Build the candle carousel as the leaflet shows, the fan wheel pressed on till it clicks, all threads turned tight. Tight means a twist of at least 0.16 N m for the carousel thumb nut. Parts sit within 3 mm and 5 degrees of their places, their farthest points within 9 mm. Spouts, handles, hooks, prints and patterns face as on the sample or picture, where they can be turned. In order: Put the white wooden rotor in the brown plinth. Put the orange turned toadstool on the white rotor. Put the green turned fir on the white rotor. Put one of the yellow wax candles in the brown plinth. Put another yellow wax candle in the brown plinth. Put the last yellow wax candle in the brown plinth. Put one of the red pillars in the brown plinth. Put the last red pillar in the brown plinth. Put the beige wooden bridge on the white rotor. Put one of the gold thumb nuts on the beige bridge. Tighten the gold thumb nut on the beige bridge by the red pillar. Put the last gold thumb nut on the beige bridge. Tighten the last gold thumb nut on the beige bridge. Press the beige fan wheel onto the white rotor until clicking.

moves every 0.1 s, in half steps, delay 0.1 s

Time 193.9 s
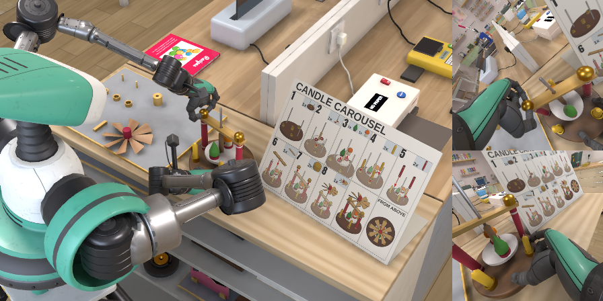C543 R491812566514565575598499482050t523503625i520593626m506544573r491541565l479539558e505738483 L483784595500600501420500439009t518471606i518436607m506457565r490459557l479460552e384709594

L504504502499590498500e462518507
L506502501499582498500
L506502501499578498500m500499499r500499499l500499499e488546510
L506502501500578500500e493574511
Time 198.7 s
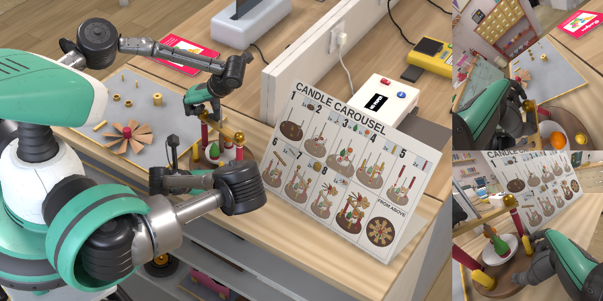C543 R491812566514565575598499482050t523503625i520593626m506544573r491541565l479539558e505738483 L483784594501600501587500451018t517477607i517430608m506457574r490460566l479461560e423718579

hold
L503502501498504501500t500497500i500503500
L504502502498510501500t501491500i501509500
L502502503500520500500t500492500i500504500
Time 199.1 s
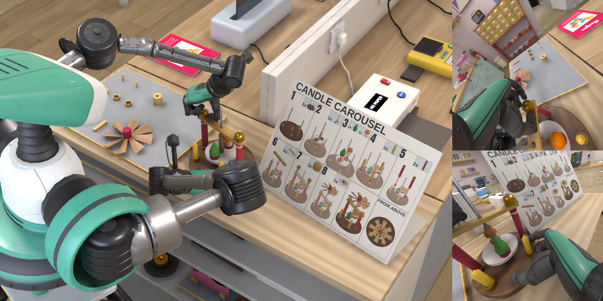C543 R491812566514565575598499482050t523503625i520593626m506544573r491541565l479539558e505738483 L483785594501600500586500449014t517474607i517433608m506457574r490460566l479461560e423718579

L500502504500534500500t500494498i501505497m500500499r500500499l500500499
L500502504500566500500t501488494i502510493m500500497r500500497l500500498e463470521
L499502506500596500500t502481490i504518489l501500497
L500500507500614500500t503480490m500500497r500500497
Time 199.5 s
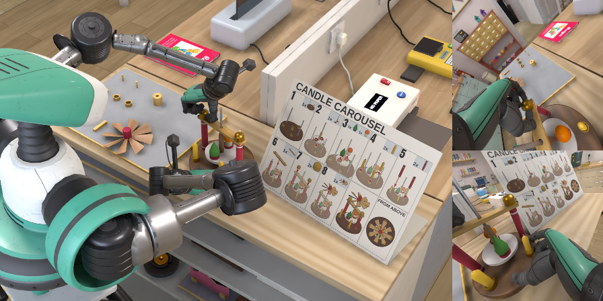C543 R491812566514565575598499482051t523503625i520593626m506544573r491541565l479539558e505738483 L483785594501600501565500424010t517471606i518436607m506457572r490460564l479461558e420715582

L500500507500616500500t502478488i504520489m500500497r500500497l501499497e417468538
L501500506500618500500m500500497r500500497
L501500506500618500500t502478488m500500497r500500497l500500498e402486536
L503502505500618500500m500500497r500500497l500500498
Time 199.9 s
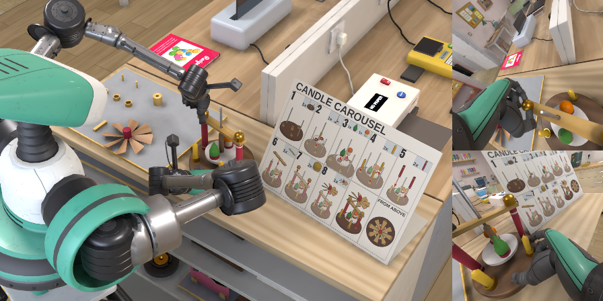C543 R491812566515565575598499482050t523503625i520593626m506544573r491541565l479539558e505738483 L483785595501600500490501400009t518470607i518436607m506457569r490460561l479460555e404709589

L503502505500616500500e401506527
L505502504500614500500m500500497r500499497l500499498
L506502501498610501500
L506502501498600501500e450512508
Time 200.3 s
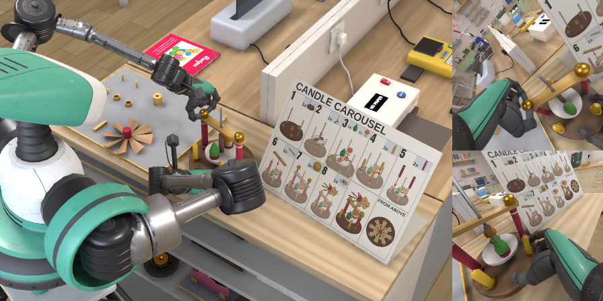C543 R491812566515565575598499482050t523503625i520594626m506544573r491541565l479539558e505738483 L483784595500600501417500445009t519470607i518435608m506457565r491459557l479460552e382711595

L506502501497588499500m500499498r499499499l500499499
L506502501499580498500
L504502500499578498500e489554512
L504502500500580500500t501478487r500498499l500499499e497576511
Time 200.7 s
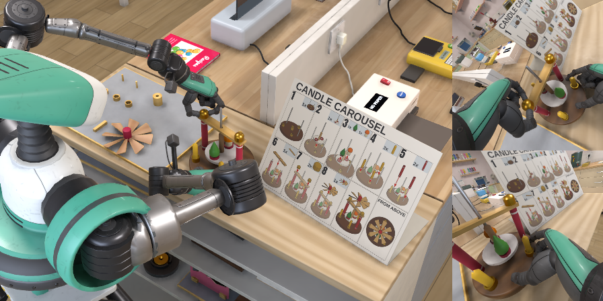C543 R491812566514565575598499482050t523503625i520594626m506544573r491541565l479539558e505738483 L483784595500600500400500492009t519470607i518436608m506456563r490458556l478459552e379713596

L504502500500584500500e513584509
L504502500500596500500
L503502498500608500500
L503502498500618500500
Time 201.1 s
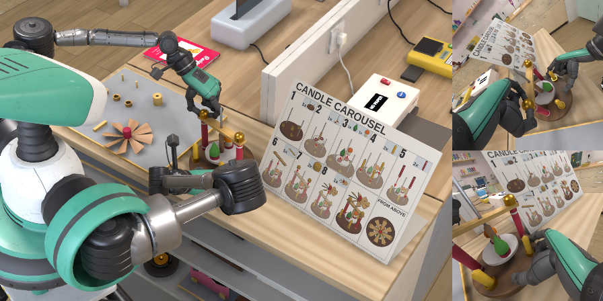C543 R491812566514565575598499482050t522503625i519594626m506544573r491541565l479539558e505738483 L484785595500600501414500551009t520470607i518435608m506456563r490457556l478458551e381727597

L502502496500616500500
L502502496500580500500
L501502497500536500500t497479487i505521487m500499500
hold
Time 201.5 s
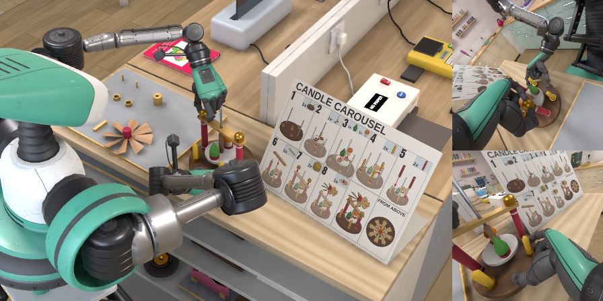C543 R491812566514565575598499482051t522503625i519593626m506544573r491541565l479539558e505738483 L484785595501600500461500592009t523470607i517436608m506455563r490457556l478458551e400733594

L499502498
hold
L499502498501518502500
L499502498501552502500
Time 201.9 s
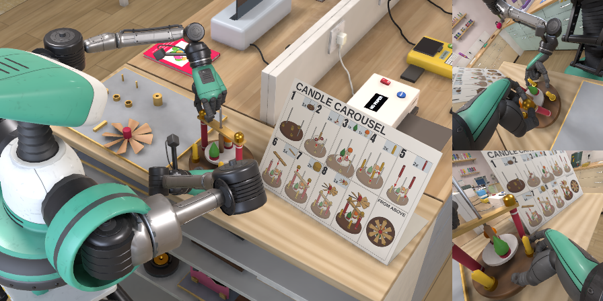C543 R491812566514565575598499482051t522503625i519593626m506544573r491541565l479539558e505738483 L484785595501600500462500592010t523470607i517436608m506455563r490457556l478458551e400733594

L501502497501564502500t494478486e571494470
L502502499501542502500
hold
hold
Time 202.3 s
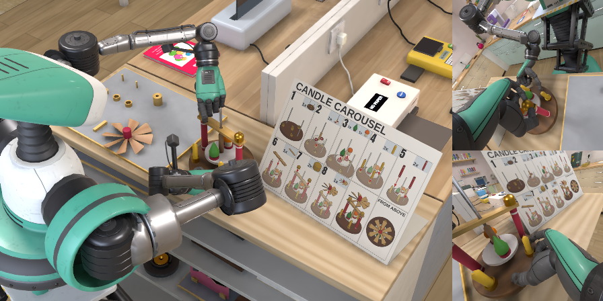C543 R491812566515565575598499482051t522503625i519593626m506544573r491541565l479539558e505738483 L484785594501600500491500600009t524470607i517436608m506455563r490457556l478458551e410732589

Lt497482490i504518489
Lt497493497i501508497
Lt500501500i500499500
hold
Lt500502500i500497500
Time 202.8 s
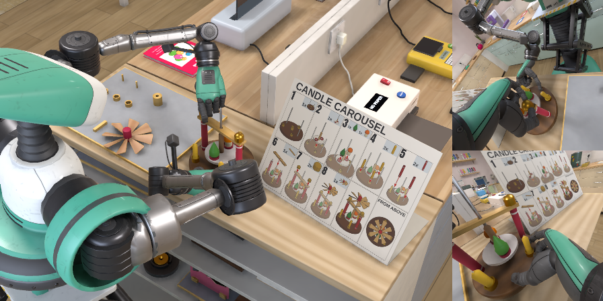C543 R491812566515565575598499482051t522503625i519593626m506544573r491541565l479539558e505738483 L484785594500600500492500600010t524470607i518436608m506455563r490457556l478458551e410732589

Lt499503501i499497500
Lt498505501i499495500m500500501r500501501l500500501
Lt495511501i499491500m500501505r500502504l500502504
L502500503500502500500t494510499i499491499m500502507l500501503
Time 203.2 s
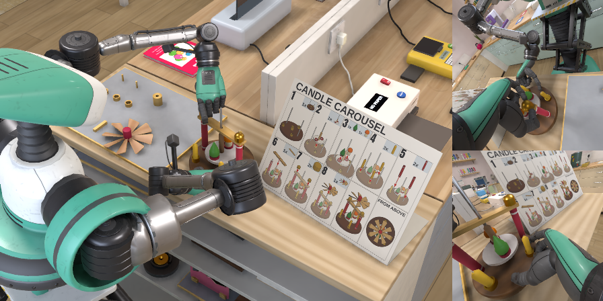C543 R491812566515565575598499482050t522503625i519593626m506544573r491541565l479539558e505738483 L484785594500600500492500600017t523475608i517431608m506455563r490457556l478458551e410732589

Lt494507499m500502508r500502506l500501504
Lm500500506r500500504
Lm500500504r500500504l501502504
R499518498 Lt499500499r500500503
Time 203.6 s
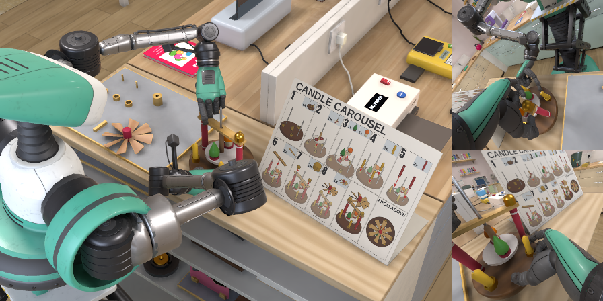C543 R491812566515565575598499482050t522503625i519593626m506544573r491541565l479539558e505738483 L484784594501600500493500600028t517483607i516423607m506456572r490459562l478460556e410732589

R498504489 L501490502501498502500l501501503
R495486477496502505500 L499478503m500500501r500500502
R490460457498506504500 L493472504499496503500r500500501
R485436446498510501500 L481478503499494506500
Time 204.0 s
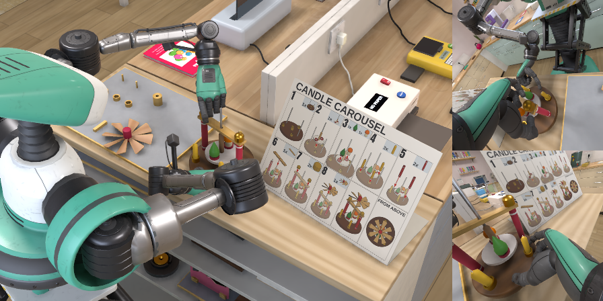C543 R490811563514566573598500481049t517503625i516592626m506544573r491541565l479539558e507736481 L484782595500600501492499600028t516483607i516423607m506457574r490459565l479461559e409731590

R479428440500510500500t499498500i500501500m500500502r500500501l500500501 L455490507499486510500
R478436443500510500500i500501500e513462483 L433506514499480513500
R484460456m500500501e505464492 L421522521496474517500
R490482473499504498500e498472504 L419532522494472520500
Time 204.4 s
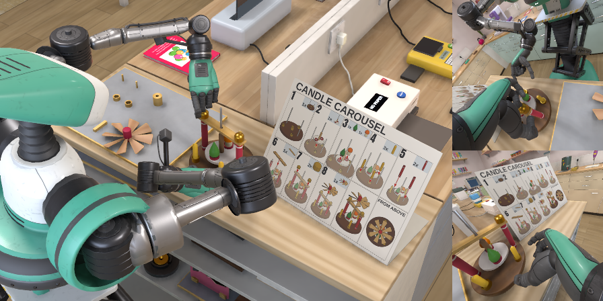C543 R486798552519566572597500475051t515501625i515592626m506543574r491541566l479539559e509728477 L474781597493600500482499598028t516483606i516423607m506457574r490459566l479461559e398731594

R496498486e498488504 L423536520493470523500
R497504492500502500500e498498504 L426536518492470521500
R498508497 L429532519491468520500
R498512497 L429532519491468520500
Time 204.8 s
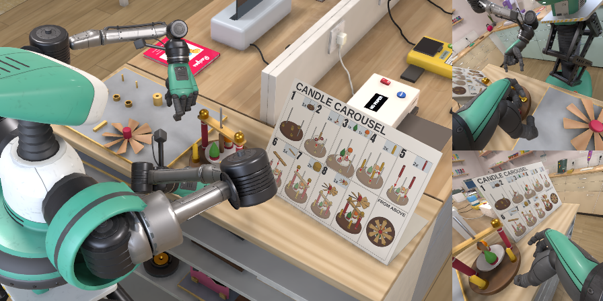C543 R486797549520566572596500474052t515501625i515592626m506543574r491541566l478539559e509727478 L460787600481598493464500593028t516483606i516423607m506457574r490459566l479461559e388732596

R499510498 L427532520489470521500
L426534521488470519500
L421538521488470519500e445506499
L418540521487470517500
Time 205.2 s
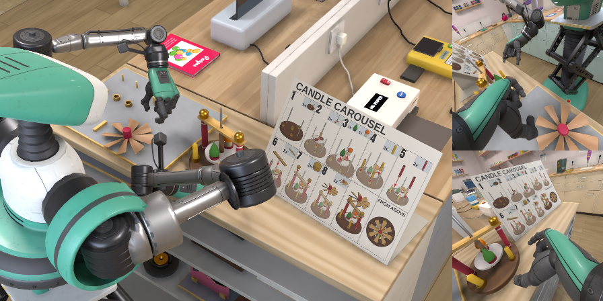C543 R486799549520566572596500473052t515501625i515592626m506543574r491541566l478539559e509728478 L443794604470593479443500582028t516483606i516423607m506457574r490459566l479461559e374735597

L425544519488474515500
L435550517489478512500
L458542512494484509500
L480530506496492505500
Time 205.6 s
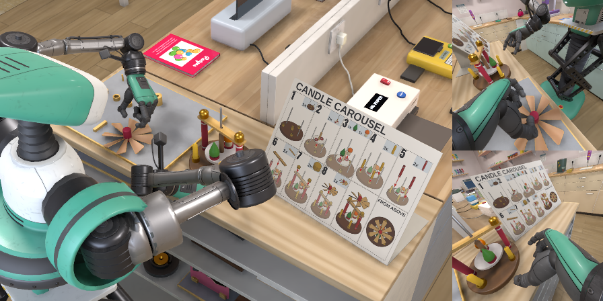C543 R485799549520566572596500473052t515501625i515592626m506543574r491541566l478539559e509728478 L429803607466588466429500571028t516483606i516423607m506457574r490459566l479461559e367738596

L496514500
L501506497
hold
hold
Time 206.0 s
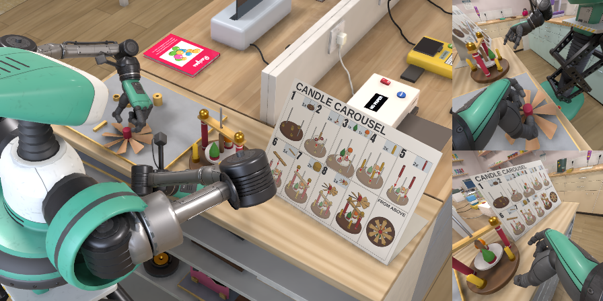C543 R486799549520566572596500473052t515501625i515592626m506543574r491541566l478539559e509728478 L427806607465587464428500569028t516483606i516423607m506457574r490459566l479461559e367739596

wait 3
L499498498
L498498497
hold
hold
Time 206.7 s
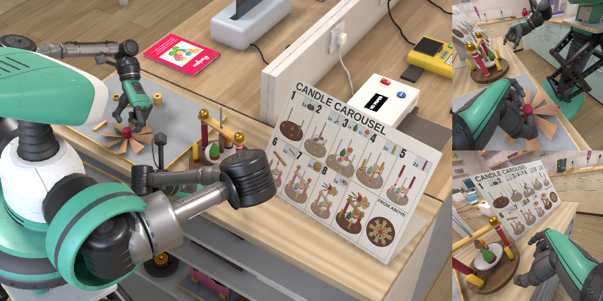C543 R486799549520566572596500473052t515501625i515592626m506543574r491541566l478539559e509728478 L427806607465587464428500569028t516483606i516423607m506457574r490459566l479461559e367739596

L500498500
hold
L500506500t501496500i501504500
L503522501500498500500t501495500i501505500
L504534500
L504534500t500497500i500505500
